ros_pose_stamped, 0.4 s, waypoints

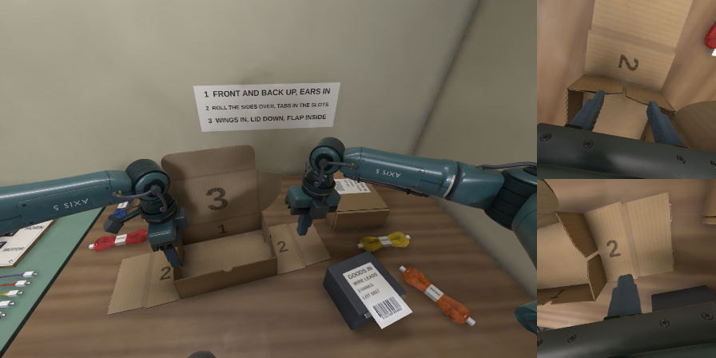R 454 -199 99, -1 17 -99, 0 -99 -17, 0. L 489 105 81, 2 0 -100, 100 2 2, 63. Base. Camera 111 -22 535, 78 -20 -60, -25 -97 0
right_pose: {position: {x: 0.4540, y: -0.1987, z: 0.0988}, orientation: {x: -0.996, y: -0.002, z: 0.006, w: 0.086}}
right_gripper: {position: 0.0000}
left_pose: {position: {x: 0.4893, y: 0.1051, z: 0.0810}, orientation: {x: 0.700, y: 0.714, z: 0.007, w: 0.008}}
left_gripper: {position: 0.0626}
base: {forward: 0.0000, left: 0.0000, turn_left: 0.000}

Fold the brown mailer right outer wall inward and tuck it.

right_pose: {position: {x: 0.4872, y: -0.2811, z: 0.0464}, orientation: {x: -1.000, y: -0.004, z: 0.005, w: 0.003}}
right_gripper: {position: 0.0005}
left_pose: {position: {x: 0.4874, y: 0.1058, z: 0.0681}, orientation: {x: 0.702, y: 0.712, z: 0.000, w: 0.002}}
left_gripper: {position: 0.0636}
base: {forward: -0.0002, left: 0.0001, turn_left: 0.000}
